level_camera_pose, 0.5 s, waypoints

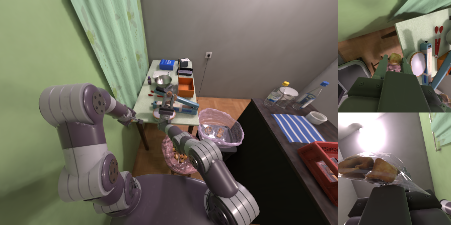R 0 453 542, 20 -91 36, -98 -22 -2, 39. L -244 575 453, -8 88 47, 54 -36 76, 38. Base. Head 5 48. Camera 1500, 0 74 67, 100 0 0
R500613385520409536402478498039 L439644363492588547554464576038 B500500500 E500500

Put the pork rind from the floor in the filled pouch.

R500613385520409536402478498038 L448614368497585552531452582036 B501500500
